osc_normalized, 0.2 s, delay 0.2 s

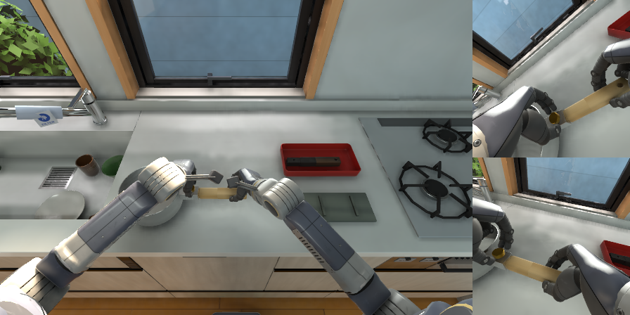R 478 12 62, 2 48 -88, 100 -3 1, 23, tips 15 28 124, 24 66 125, 6 66 125, -10 43 56, -22 42 51. L 479 136 90, 0 0 -100, -100 -6 0, 28, tips 15 -25 124, 24 -68 125, 6 -68 125, -10 -40 66, -21 -39 60. Base. Camera 110 1 671, 64 0 -77, 0 -100 0

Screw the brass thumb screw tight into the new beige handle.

[0.000, 0.000, 0.000, 0.000, 0.000, 0.000, 0.84, 0.000, 0.000, 0.000, 0.000, 0.000, 0.000, 0.000, 0.000, 0.000, 0.000, 0.000, 0.000, 0.000, 0.000, 0.000, 0.001, 0.001, -0.004, -0.001, 0.001, -0.042, 0.96, 0.012, -0.137, -0.041, -0.011, 0.074, -0.017, 0.000, 0.069, -0.023, 0.000, 0.000, -0.017, -0.002, 0.000, -0.014, 0.000, 0.000, 0.000]
